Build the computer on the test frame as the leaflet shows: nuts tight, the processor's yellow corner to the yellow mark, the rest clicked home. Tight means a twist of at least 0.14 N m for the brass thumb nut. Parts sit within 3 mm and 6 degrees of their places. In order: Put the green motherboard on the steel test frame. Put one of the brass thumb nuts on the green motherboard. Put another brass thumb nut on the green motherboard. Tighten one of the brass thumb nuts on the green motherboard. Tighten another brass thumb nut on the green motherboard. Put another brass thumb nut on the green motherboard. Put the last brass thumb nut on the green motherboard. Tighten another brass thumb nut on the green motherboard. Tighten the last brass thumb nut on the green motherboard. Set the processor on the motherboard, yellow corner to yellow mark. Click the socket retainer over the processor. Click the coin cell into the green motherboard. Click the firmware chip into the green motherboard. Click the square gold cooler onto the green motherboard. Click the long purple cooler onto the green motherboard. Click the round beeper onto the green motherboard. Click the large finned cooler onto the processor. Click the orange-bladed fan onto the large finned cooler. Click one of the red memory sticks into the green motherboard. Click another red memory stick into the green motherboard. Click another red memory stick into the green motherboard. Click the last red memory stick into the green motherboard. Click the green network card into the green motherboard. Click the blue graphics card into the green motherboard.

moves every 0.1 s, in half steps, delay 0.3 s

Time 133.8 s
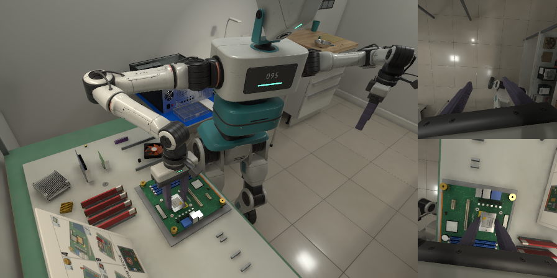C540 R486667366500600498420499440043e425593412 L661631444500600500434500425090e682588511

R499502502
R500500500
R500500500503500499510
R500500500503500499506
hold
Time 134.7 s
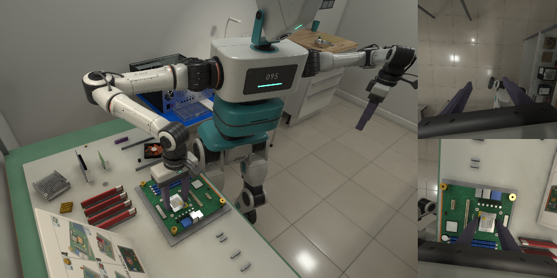C540 R486667366500600499420499440053e425593412 L661631443500600500434500425090e682588511

hold
hold
R500486500
R500470500
R500466500
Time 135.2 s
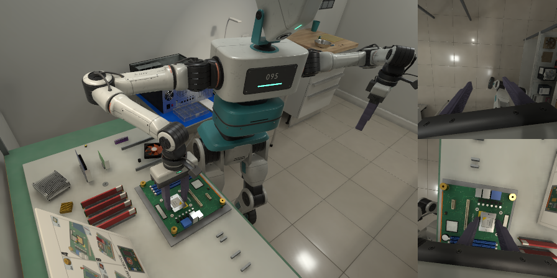C540 R486667366501600499420500440049e425593412 L661631443500600500434500425090e682588511

R500466500
R499466502
R500470500
R500482500
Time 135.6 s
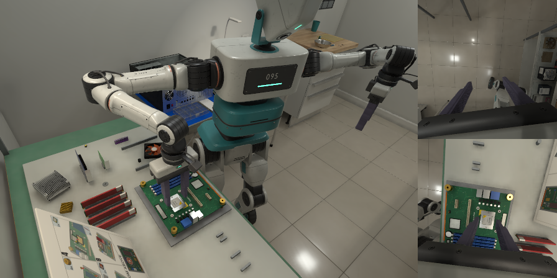C540 R486660366501600499420500440049e425593412 L661631443500600500434500425090e682588511

hold
hold
hold
B500500496
